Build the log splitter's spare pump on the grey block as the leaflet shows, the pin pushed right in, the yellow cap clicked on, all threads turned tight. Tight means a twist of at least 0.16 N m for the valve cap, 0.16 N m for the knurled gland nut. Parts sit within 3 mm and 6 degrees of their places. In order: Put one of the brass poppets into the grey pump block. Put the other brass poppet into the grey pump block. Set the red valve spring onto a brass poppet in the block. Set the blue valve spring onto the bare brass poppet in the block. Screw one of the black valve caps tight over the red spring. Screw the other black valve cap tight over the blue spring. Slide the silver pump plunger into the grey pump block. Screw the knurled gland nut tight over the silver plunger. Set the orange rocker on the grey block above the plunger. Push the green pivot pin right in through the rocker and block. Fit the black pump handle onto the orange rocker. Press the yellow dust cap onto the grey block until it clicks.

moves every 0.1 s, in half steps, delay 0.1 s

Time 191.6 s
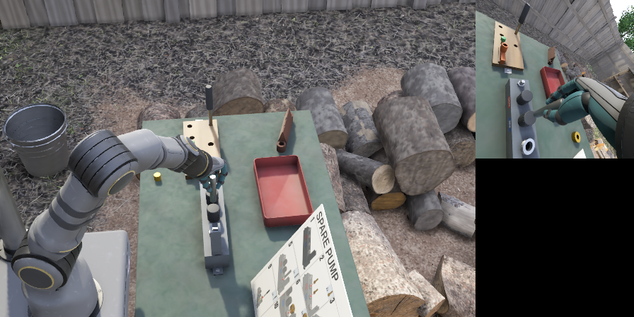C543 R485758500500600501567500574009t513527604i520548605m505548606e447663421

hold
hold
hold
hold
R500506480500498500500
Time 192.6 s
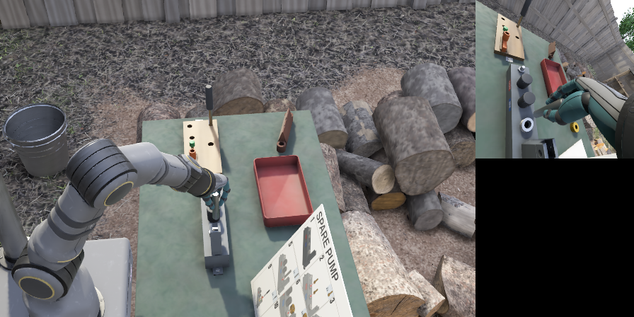C543 R486762490500600500565500576009t513527604i520548605m505548606e447662416

R498528488
hold
hold
hold
hold
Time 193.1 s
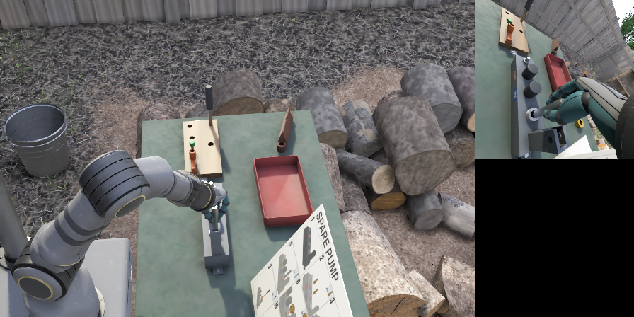C543 R485768487500600500565500576009t513527604i520548605m505548606e452665413

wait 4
R500500500
R497502501t499510497
R497506501
R498506499
R500508500
R501508498
R501508498
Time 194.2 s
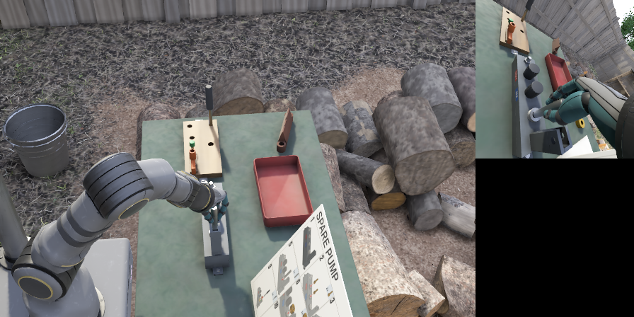C543 R485769488500600500565500576009t512527604i520548605m505549606e453667413

R501510498
R501512498
R501514498
R499514497
R499512497
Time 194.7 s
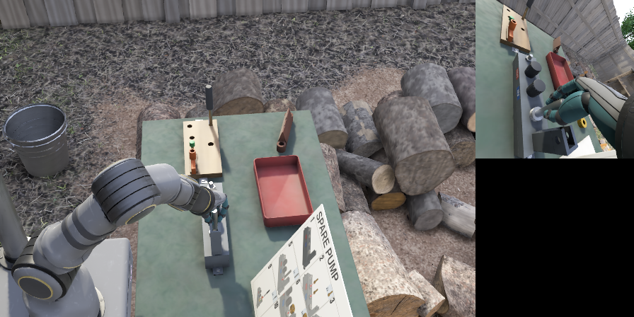C543 R485772488500600500565500576009t512527604i520548605m505549606e456669412

R499512497
R501512498e518516494
R501514498e518518494
R501514498e518518494
R501514498e514516497
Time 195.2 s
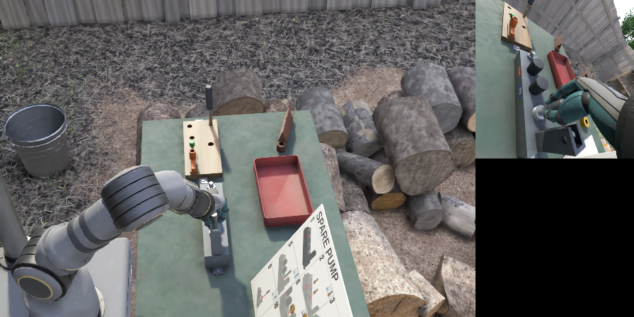C543 R485775488500600500565500576009t512527604i520548605m505549606e459672411

R501512498e512514498
R501514498e512514498
R501514498e512514498
R501512498e512512498
Rt501510497i498494498e507508499
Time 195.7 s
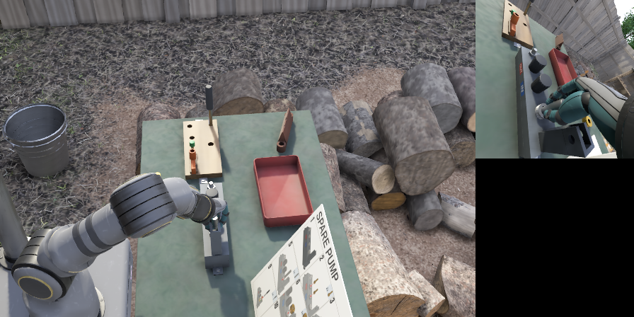C543 R485778487500600501565500576009t512527604i520548605m505549606e462675411

hold
R499500497
hold
hold
R501500498t501507498i499495499m500495498
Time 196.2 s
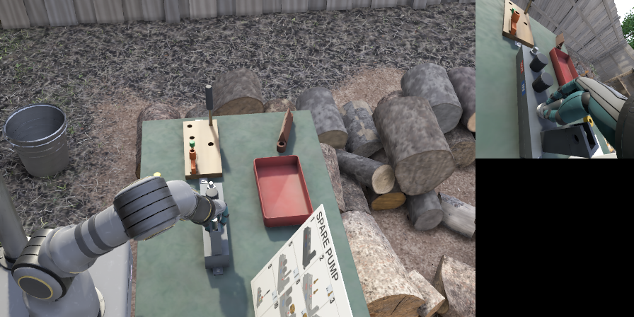C543 R485779487500600501565500576009t512527604i520548605m505549606e463676410

Rt500502499i500498499m500498499
Rt500499500i500501500m500501500
Rt500499500m500502500
Rt500498500i500502500m500502500
Rt500498500i500502500m500503500
Rt500495500i500507500m500507500
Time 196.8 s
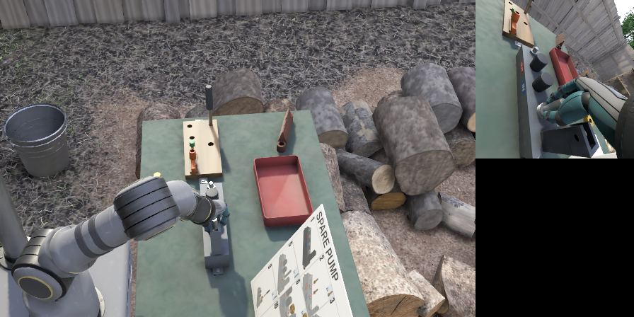C543 R485779487500600500565500576014t513525605i520550606m505551606e463677410

Rt500490500i500513500m500511500
R500498500t500486500i500516500m500515500
Rt500485500i500516500m500515500
Rt500491500
Rt500495500
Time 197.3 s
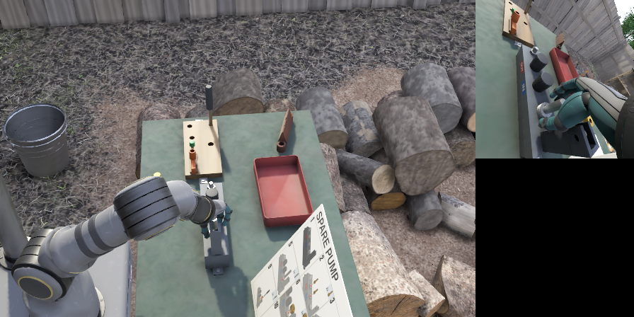C543 R485779487500600500565500576047t513509605i520569606m505569606e463676411

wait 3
R501498498
R501494498
R501478498
R501460498
R500444500
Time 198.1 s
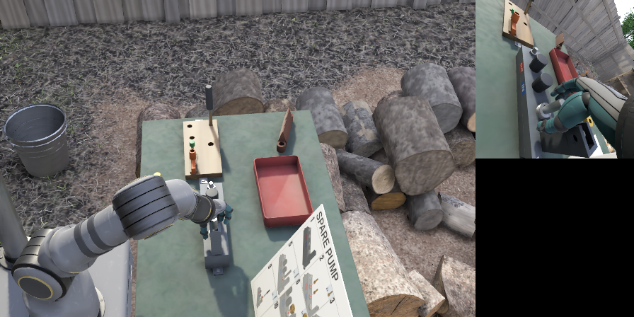C543 R485778487500600501565500576053t512506605i520572606m505572606e462675411

R502436501e435440516
R511438509501504503500e436448523
R528442521506512507500e452462527
R553460533515526515500e490492524
R577478539524542521500e529520514
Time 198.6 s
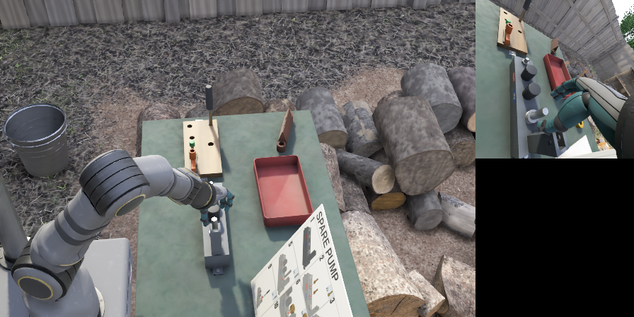C543 R486766489499600501566500575053t512506605i520572606m505572606e451665414

R596500530529552523500e553542503
R607512515530558521500e558550496
R613520495526562515500e556552491
R614524481522564509500e552554489
R616530466514568504500e546552493
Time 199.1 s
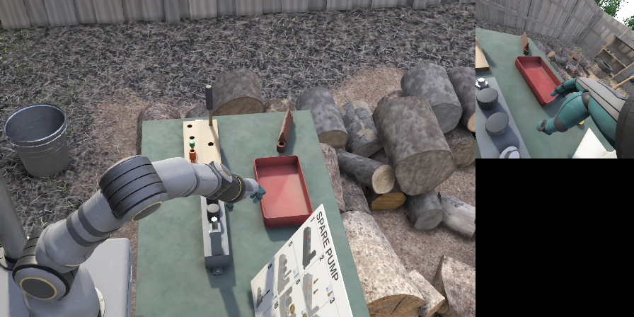C543 R504765495488597522588500548053t512506605i520572606m505572606e459672416

R616532458506568500500e541550506
R609536453494568500500e536548522
R605538451483566499500e534550538
R596542452472564499500e535560552
R589546455466562503500
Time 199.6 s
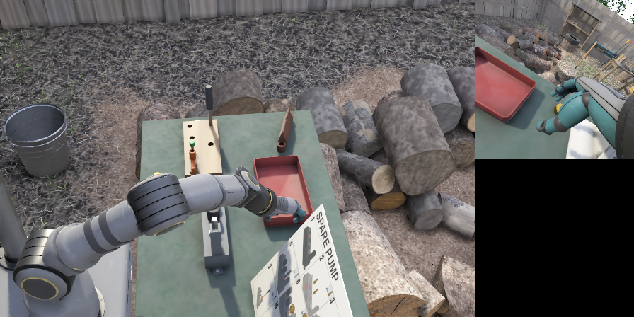C543 R528772487499596528600501501053t512506605i520572606m505572606e468682417

R578556459463558506500
R568564463463552510500
R546566474470538509500
R525560482481522505500
R508540490490510502500
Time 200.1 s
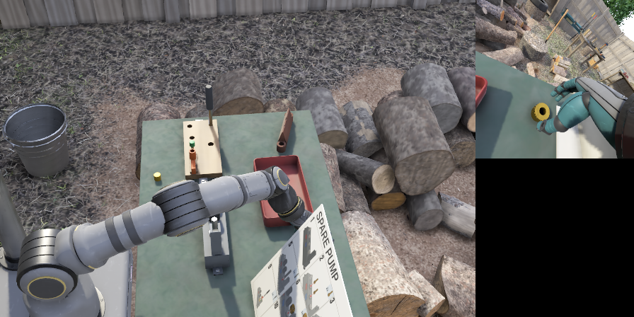C543 R544784478501600504593501462053t512506605i520572606m505572606e474700431

R502520496
hold
hold
hold
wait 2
R501510498t500505500i500496500m500494500
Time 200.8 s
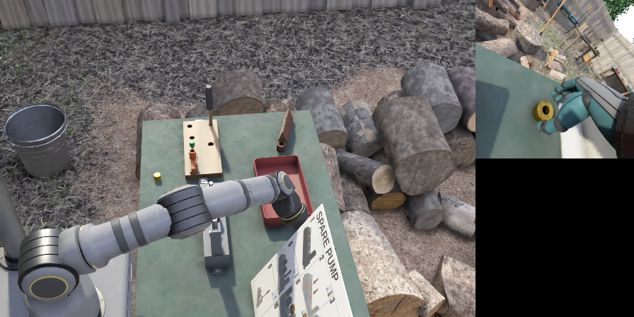C543 R545789477500600500591500458053t512506605i520572606m505572606e475705434

R501522498t500511500i500491500m500488500
R501530498t500511500i500490500m500488500
R502530496t500511500i500489500m500494500
R502520496t500503500m500496500
Rt500503499i500498499m500497499
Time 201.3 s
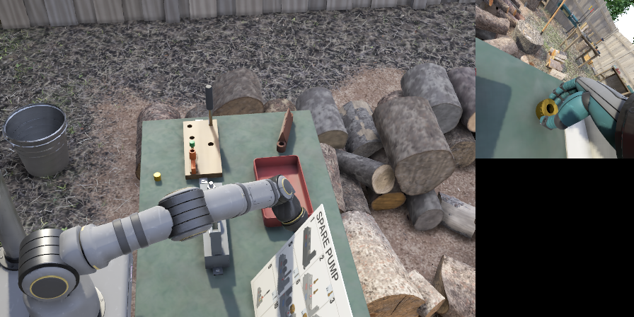C543 R546793477500600500591500458033t513516605i520562606m505561606e475708435

Rt501511497i499496498m500493497
Rt501519496i499493498m500491497
Rt501520495m500491497
Rt501520495i499492498m500490497
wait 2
R500484500
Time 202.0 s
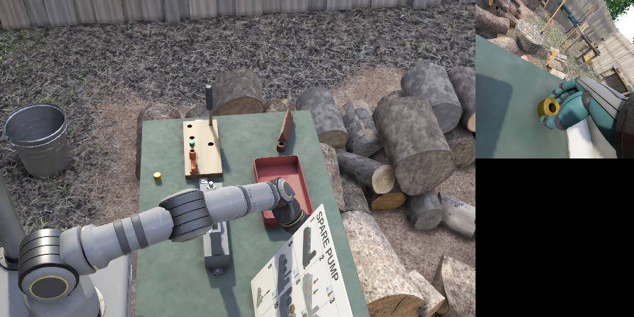C543 R546795477500600500591500458031t513516604i520560605m505559605e475709435

R500466500
R500444500
R499434497
R499436497
R501448498
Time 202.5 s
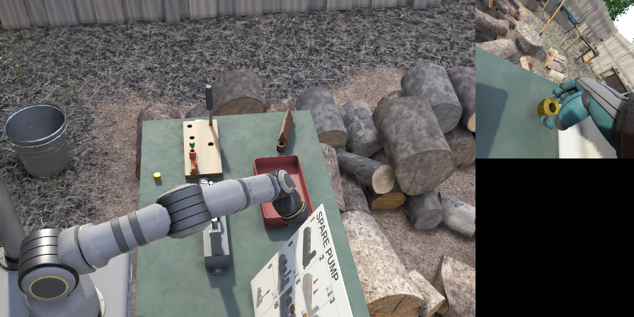C543 R546786477500600500591500458031t513517604i520560605m505559605e475704434

R501466498
hold
hold
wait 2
R498498499
R493500501500496500500
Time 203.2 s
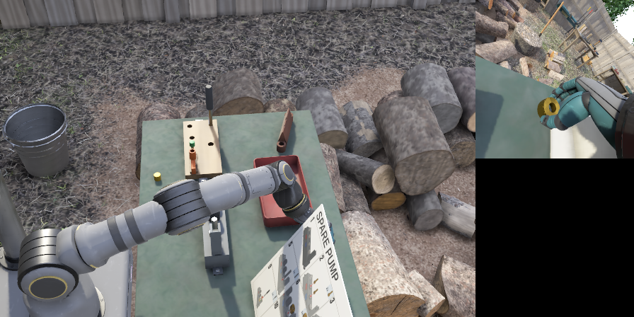C543 R546781477500600500591500458031t513517604i520560605m505559605e474700432

R483500504500490500500
R471500507500480500500e499480478
R456494512500468500500e498470464
R437486521501456498500e495460455
R418474529502442501500e489448443
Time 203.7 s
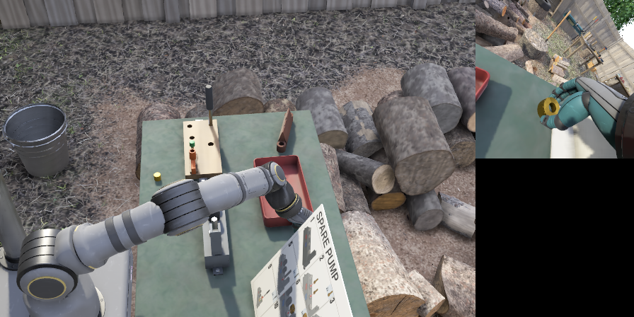C543 R540781479500600500595500470031t513517604i520560605m505559605e474697430

R398458537502428501500e483442432
R377438539502414501500e476438418
R358420538502404501500e469438404
R344410530502398501500e461444397
R342414520500400500500e458456398
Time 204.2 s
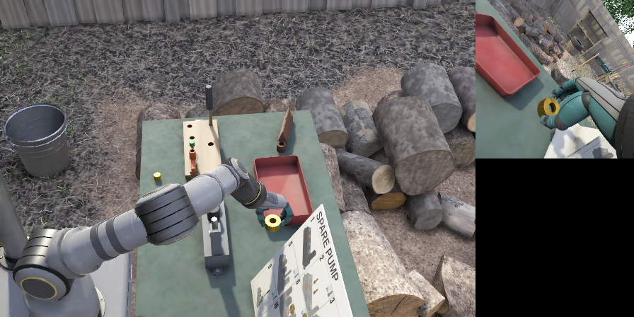C543 R517770487500600500597500525031t513517604i520560605m505559605e470686415

R351426509500408500500e460470405
R367442501500420500500e465482418
R392458494501436503500e471492436
R423474492501456503500e480496455
R457486495501474503500e489500474
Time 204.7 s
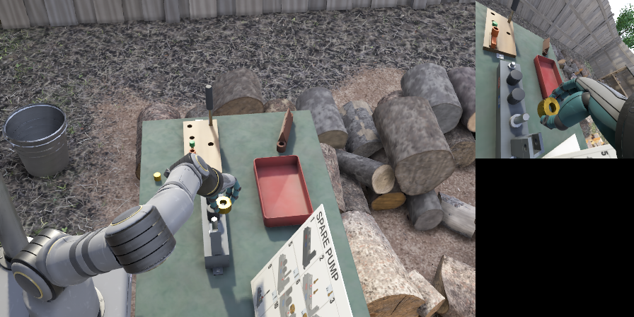C543 R489758488501600500566500575031t513517604i520560605m505559605e462679397

Re497502488
hold
hold
R501498498
hold
R501502498t503519495
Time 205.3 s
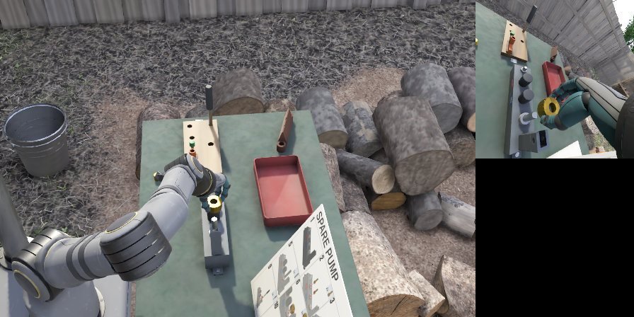C543 R485757488500600500560500580031t513517604i520560605m505559605e461679393

R501518498
R500536500
R500548500
R500548500
R501532498
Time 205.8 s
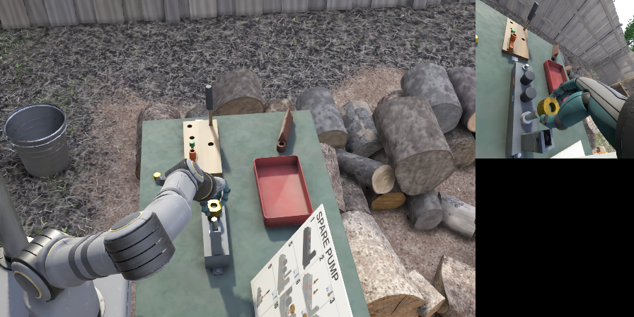C543 R485761488500600500560500580031t514517604i521560605m505559605e462680395

R499516497t500519495
hold
hold
hold
hold
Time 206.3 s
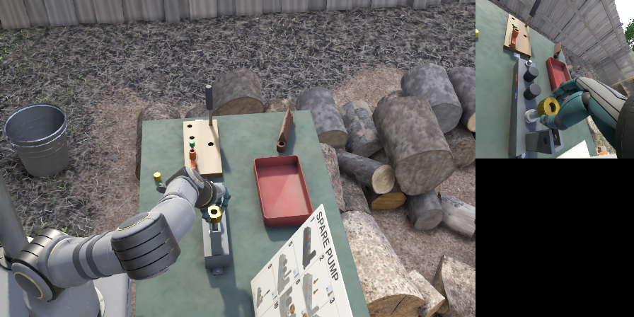C543 R485766487500600500560500580031t513517604i520560605m505560605e464682396

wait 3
R501502498
R501506498
R501510498
R500512500
R500514500
R500514500
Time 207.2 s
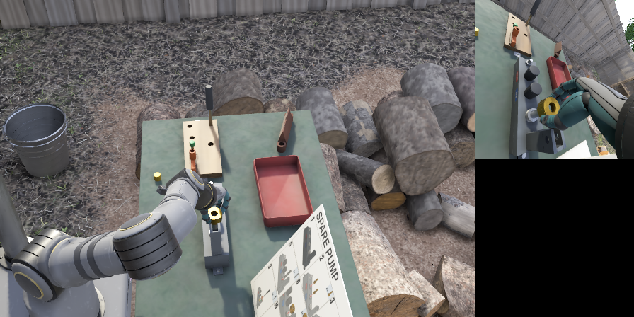C543 R485767487500600500560500580031t513517604i520560605m505560605e464682396

R501514498e509514499
R501514498e509514499
R501512498e508514501
R501510498e506510500
R501508498
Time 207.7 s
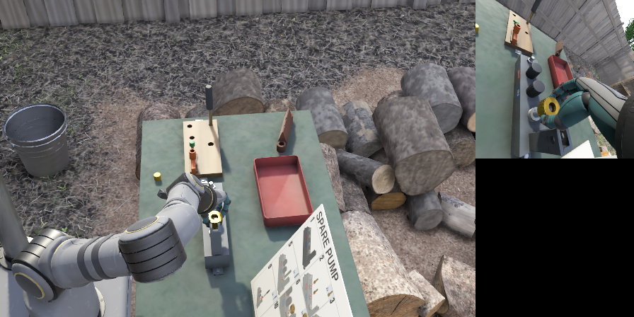C543 R485770487500600500560500580031t513517604i521560605m505560605e466685396

R501510498
R500512500
R500514500t500519496m500489496
R500514500
R501514498
